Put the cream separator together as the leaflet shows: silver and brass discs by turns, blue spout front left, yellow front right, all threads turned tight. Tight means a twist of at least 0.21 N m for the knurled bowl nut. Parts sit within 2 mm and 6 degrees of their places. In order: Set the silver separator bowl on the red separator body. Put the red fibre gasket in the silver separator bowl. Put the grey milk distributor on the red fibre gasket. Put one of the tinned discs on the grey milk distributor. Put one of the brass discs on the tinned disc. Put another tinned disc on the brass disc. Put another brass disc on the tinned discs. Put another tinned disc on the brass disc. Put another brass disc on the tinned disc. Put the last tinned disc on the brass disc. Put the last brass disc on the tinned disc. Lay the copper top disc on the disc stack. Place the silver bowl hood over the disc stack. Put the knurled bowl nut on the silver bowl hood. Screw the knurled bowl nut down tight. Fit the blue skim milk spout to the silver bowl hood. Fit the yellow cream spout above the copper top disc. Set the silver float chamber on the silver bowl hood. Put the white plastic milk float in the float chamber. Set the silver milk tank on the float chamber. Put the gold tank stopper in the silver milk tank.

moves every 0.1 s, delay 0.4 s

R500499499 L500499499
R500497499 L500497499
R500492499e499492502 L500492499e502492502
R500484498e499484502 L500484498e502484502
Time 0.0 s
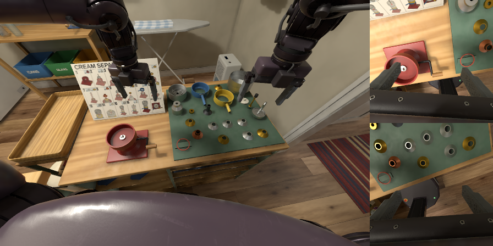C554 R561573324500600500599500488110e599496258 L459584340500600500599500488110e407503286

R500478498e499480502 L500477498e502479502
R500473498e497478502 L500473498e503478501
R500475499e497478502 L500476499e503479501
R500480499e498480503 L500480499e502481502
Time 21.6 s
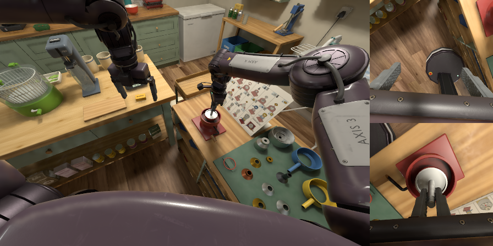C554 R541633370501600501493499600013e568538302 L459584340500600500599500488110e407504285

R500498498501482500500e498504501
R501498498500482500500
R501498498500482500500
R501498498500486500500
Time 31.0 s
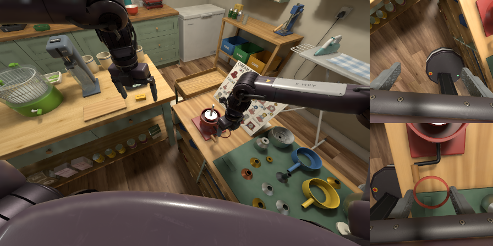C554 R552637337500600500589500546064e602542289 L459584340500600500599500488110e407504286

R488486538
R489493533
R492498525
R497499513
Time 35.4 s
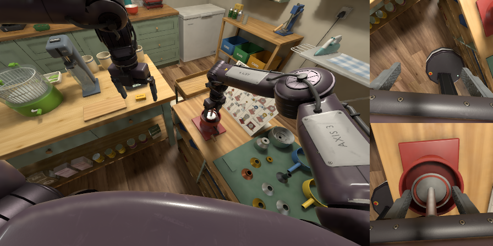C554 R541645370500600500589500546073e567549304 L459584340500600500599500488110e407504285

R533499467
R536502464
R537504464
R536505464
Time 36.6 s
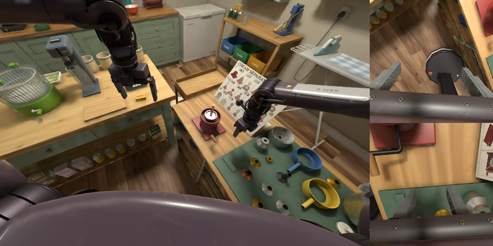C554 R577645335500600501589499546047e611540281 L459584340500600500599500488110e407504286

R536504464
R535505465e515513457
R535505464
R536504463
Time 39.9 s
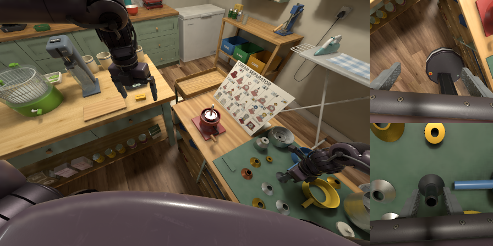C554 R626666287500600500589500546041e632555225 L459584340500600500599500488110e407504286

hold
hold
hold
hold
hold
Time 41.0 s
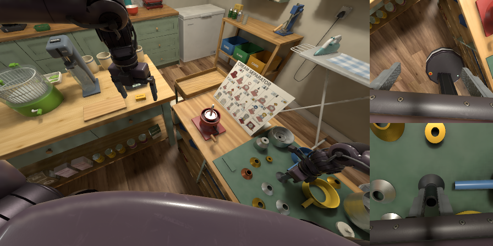C554 R626666287500600500589500546020e632555225 L459584340500600500599500488110e407504286

R463478534
R463477534
R464477533
R464477533
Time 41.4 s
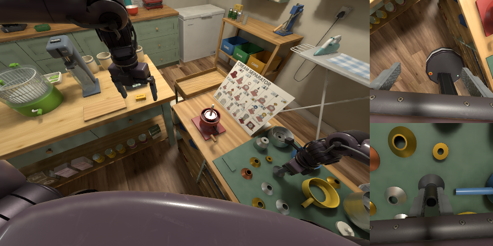C554 R618657295500600501589500546020e632553230 L458584341500600500599500488110e407504287

R463478533
R463478533
R463478534e478485544
R464477534e474480543
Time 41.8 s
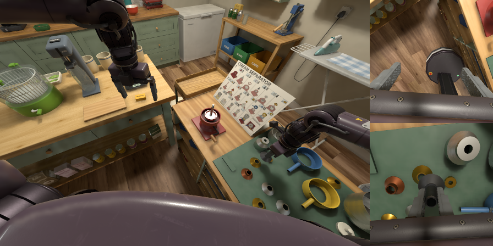C554 R603647310500600500589500546020e630550247 L459584340500600500599500488110e407504286

R464477533e470476540
R464478533e468480537
R464477533e464481535
R464477533e461481532
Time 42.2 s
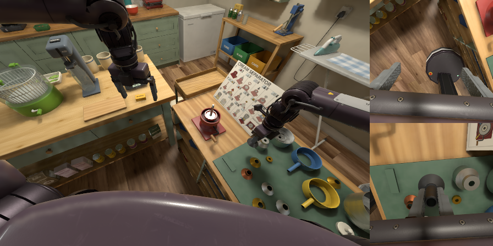C554 R587638325500600500589500546020e623546265 L459584340500600500599500488110e407504286

R465478534e459486530
R464478533e456488528
R464478533e452486525
R464480534e448492523
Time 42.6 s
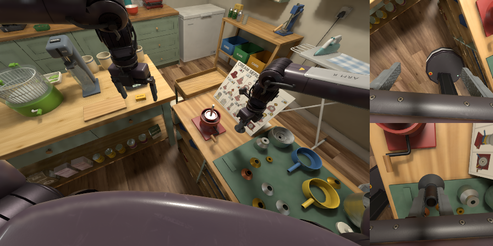C554 R571628340500600500589500546020e610536281 L459584340500600500599500488110e407504286

R465484533e446500521
R470492528
R477498521
R489501510
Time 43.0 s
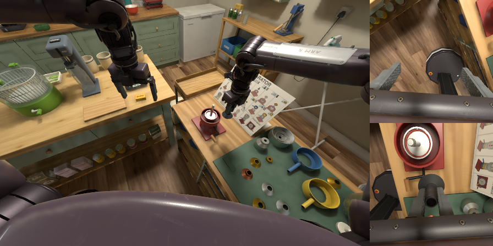C554 R555619356500600500589500546020e591529293 L459584340500600500599500488110e407504286

hold
R502499497501500501500
hold
hold
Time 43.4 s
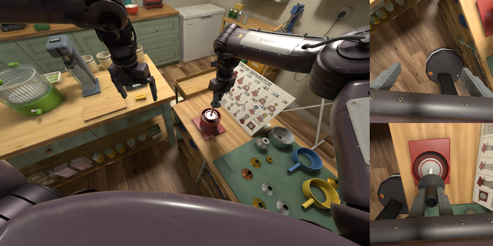C554 R542615369500600500589500546020e570530300 L459584340500600500599500488110e407504285

hold
hold
R502501498
hold
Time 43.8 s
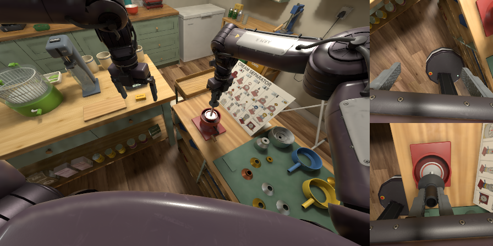C554 R541615370499600501589500546020e570531300 L459584340500600500599500488110e407504285

hold
hold
hold
R501503498
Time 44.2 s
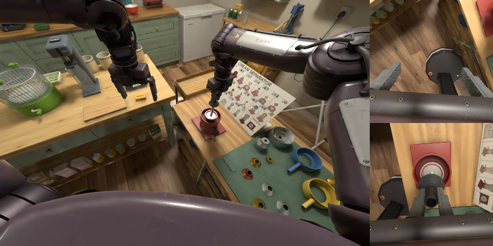C554 R541615370499600501589500546020e570531300 L459584340500600500599500488110e407504285

R501508498
R501518498
R501526498500500500500
R501530498
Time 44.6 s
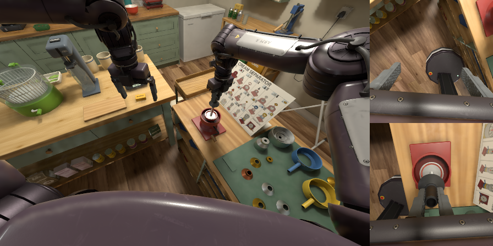C554 R541616370499600501589500546020e570531300 L459584340500600500599500488110e407504285

R501530499
R501527498
R500522498
R501517498
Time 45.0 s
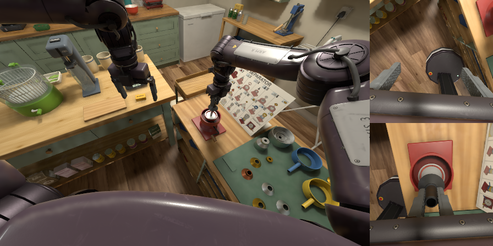C554 R541625369499600500589500546020e570535301 L459584340500600500599500488110e407504285

R501514498
R501510498
R501506498
R501503498
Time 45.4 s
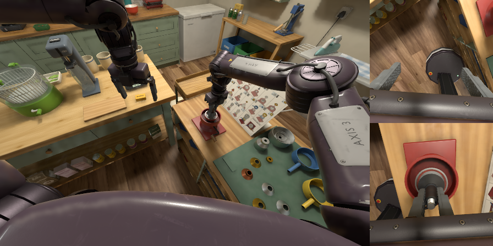C554 R541637370499600500589500546020e570543303 L459584340500600500599500488110e407504285

hold
hold
R501500498500500500520
hold
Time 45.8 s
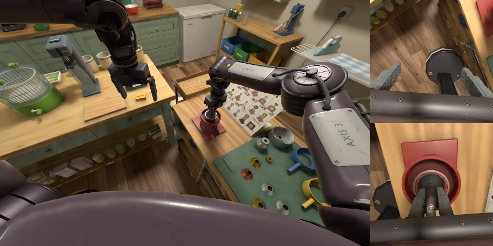C554 R541641370499600500589500547020e569546303 L459584340500600500599500488110e407504285

hold
hold
hold
hold
hold
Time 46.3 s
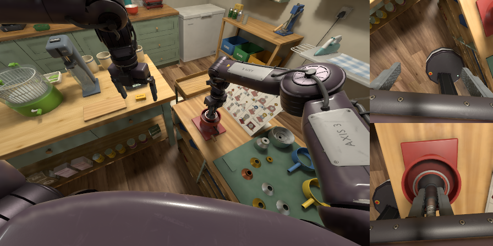C554 R541641370500600500589500546020e569546303 L459584340500600500599500488110e407504286

hold
R501491498
R501478498e497487499
R502472495
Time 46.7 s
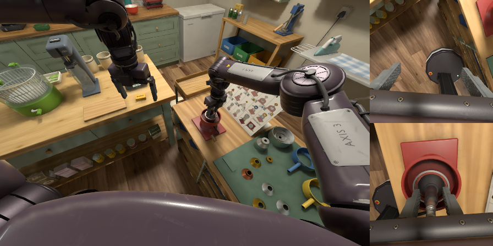C554 R541641370500600500589500547040e569546303 L459584340500600500599500488110e407504285

R505475490
R513486480
R522501468
R527511459
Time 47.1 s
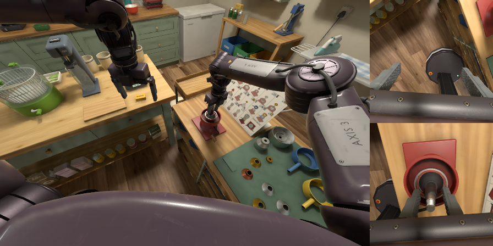C554 R541635369500600501589500547040e569543303 L459584340500600500599500488110e407504285

R529514456e544499481
R529514455500500500532e540500479
R529515454e539503476
R528516454e535505475
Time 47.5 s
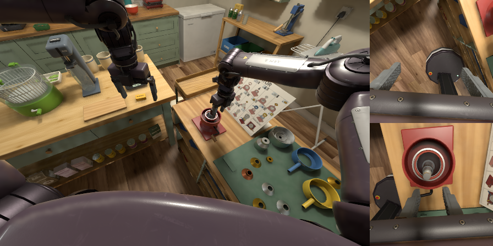C554 R548632359500600501589500546040e582537299 L459584340500600500599500488110e407504285

R528515455
R529515455
R529515455
R529516454e529516465
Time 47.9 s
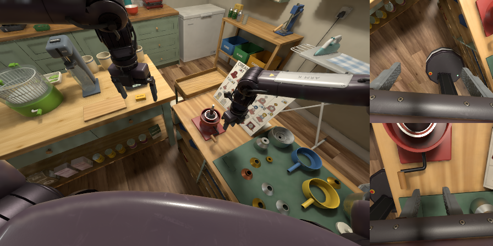C554 R561639340500600501589500547046e601537288 L459584340500600500599500488110e407504286

R528516455e528522461
R529515455e525523456
R529515455e521520453
R528515455e518517450
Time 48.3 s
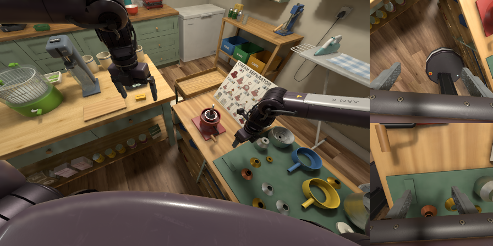C554 R573646320500600501589500547072e617540274 L459584340500600500599500488110e407504286

R528515455
R528515455
R528515455
R525514460
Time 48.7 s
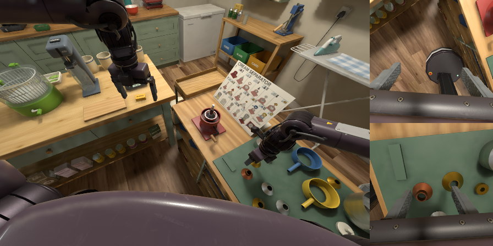C554 R586653301500600501589500547072e629549253 L459584340500600500599500488110e407504286

R520511468
R513506479
R505502491
hold
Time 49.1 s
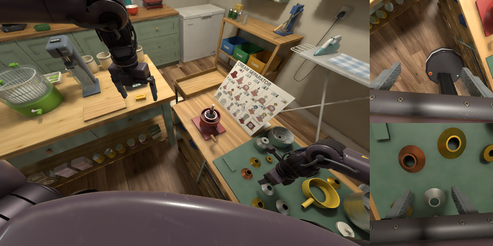C554 R599660281500600501589500547072e632554228 L459584340500600500599500488110e407504286

hold
R499499499
R499503499
R498509499
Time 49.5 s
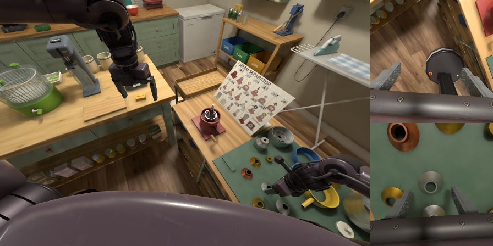C554 R604662274500600501588500547072e631555216 L459584341500600500599500488110e407504287

R498513499
R499515499
R499514499
R499510499
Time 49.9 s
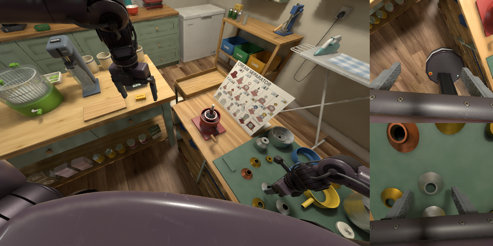C554 R603664274500600501589500547072e631555216 L459584341500600500599500488110e407504287

R499506500
R499503499
R499502499
hold
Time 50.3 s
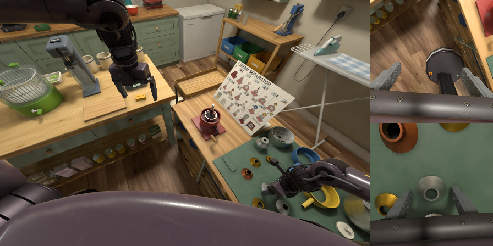C554 R603670274500600500589500547072e632555221 L459584341500600500599500488110e407504286

R500500499
hold
R499501499500500500476
hold
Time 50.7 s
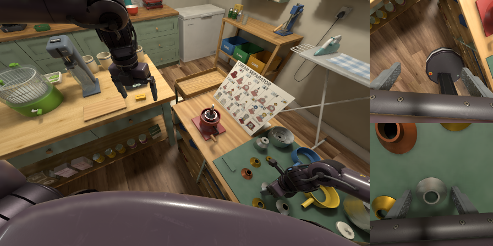C554 R603672274500600500589500546072e632555223 L459584340500600500599500488110e407504287

hold
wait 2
R500501500
hold
hold
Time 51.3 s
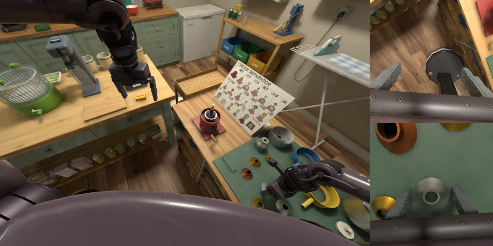C554 R603672274500600500588500547067e632555223 L459584341500600500599500488110e407504287

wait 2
R498491502
R494481507
R486477519
R478478531
R474478538
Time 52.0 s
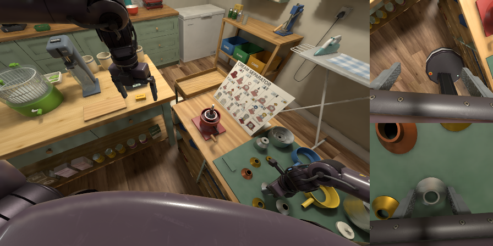C554 R603672274500600500589500547056e632555223 L459584341500600500599500488110e407504287

R474478540e496499547
R473477540e492499547
R473477538
R473478538
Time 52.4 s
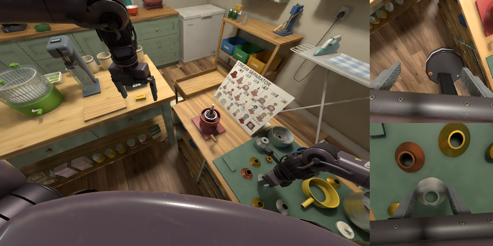C554 R596662285500600501589500547056e632555229 L459584341500600500599500488110e407504287

R473478539
R473477540
R473478539
R473478538e474486541
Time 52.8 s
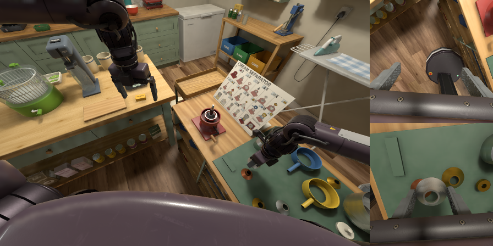C554 R585653302500600500589500546056e630554249 L459584340500600500599500488110e407504286

R473478539e469474541
R474477539e467473537
R474477539e466478533
R474478539e462480531
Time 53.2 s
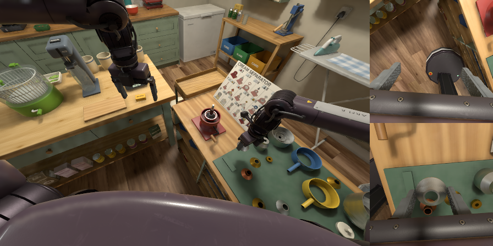C554 R573643320500600500589500546056e622551267 L459584340500600500599500488110e407504286

R474478539e461485528
R474477539e459489526
R474478538e454487524
R474481539e450490522
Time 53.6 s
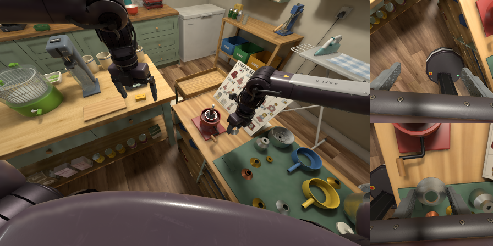C554 R562634338500600500589500546056e609541283 L459584340500600500599500488110e407504286

R474485539e446499521
R478491533
R484498524
R492501512
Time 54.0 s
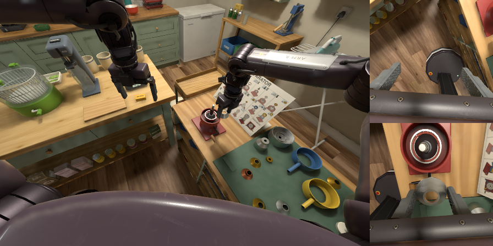C554 R550624356500600500589500547056e591533294 L459584340500600500599500488110e407504286

hold
hold
hold
hold
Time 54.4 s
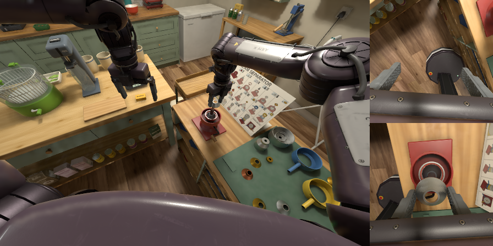C554 R541622369500600500588500547056e571534301 L459584340500600500599500488110e407504285

hold
R500504498
R501510498
R502521498
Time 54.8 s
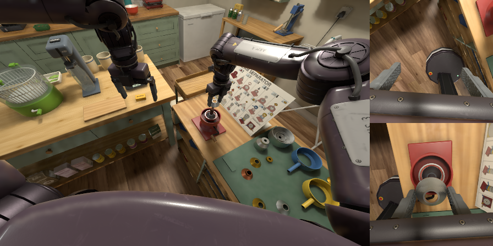C554 R541622370500600501589500547056e570535301 L459584340500600500599500488110e407504286

R501530498
R501527498
R501519499
R501516499
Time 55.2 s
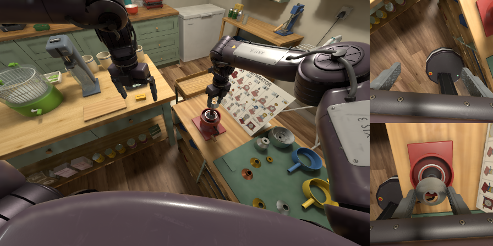C554 R541625370500600500589500547056e570536302 L459584340500600500599500488110e407504285

R500516497
R501515498
R501515498
R501511498
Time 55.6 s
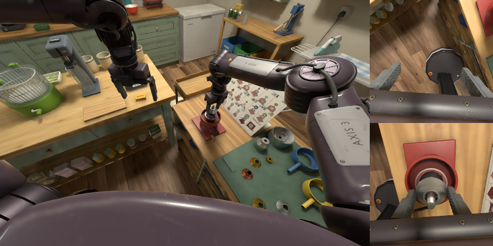C554 R541636370500600500589500547056e569543303 L459584340500600500599500488110e407504285

R501507498
R501504498
R501502498
hold
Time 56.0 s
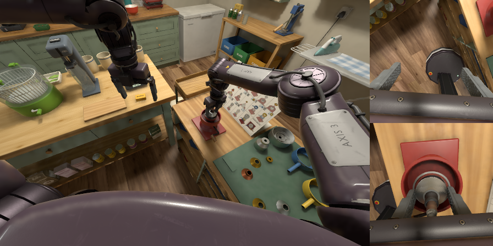C554 R541643370500600500588500547056e568547303 L459584340500600500599500488110e407504285

hold
hold
hold
hold
